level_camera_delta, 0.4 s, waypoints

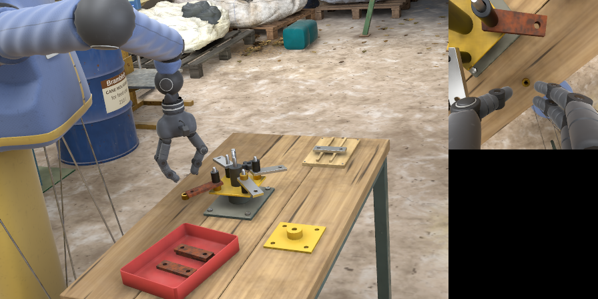R -206 730 1685, 0 100 0, -94 0 -35, 37, tips 0 -31 176, 15 29 178, -15 29 178. Base. Camera 816, -5 37 93, 99 12 0

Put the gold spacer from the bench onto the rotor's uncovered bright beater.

R497527500500500500499t500500500i500500500m500500500 B500500500
